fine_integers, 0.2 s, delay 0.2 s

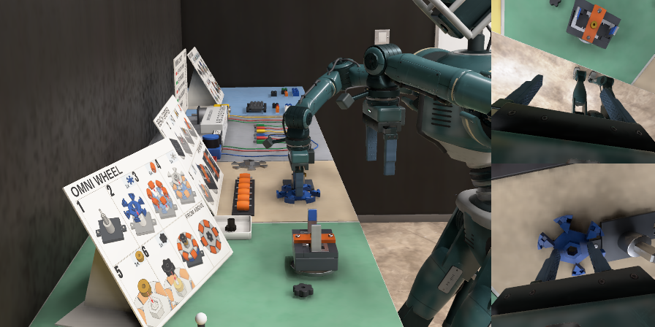R 405 -279 878, -2 -8 -100, -9 -99 9, 52. L 339 259 1087, 0 0 -100, 0 -100 0, 110. Base. Camera 778 1640 1454, -11 -96 -25, -99 12 -2
40490,-27914,87822,30540,-1331,-205,5206,33876,25924,108744,31410,29,1,11000,0,0,0

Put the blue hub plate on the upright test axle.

40462,-27894,87187,30508,-1340,-137,2229,33863,25925,108786,31409,26,7,11000,-3,-1,0
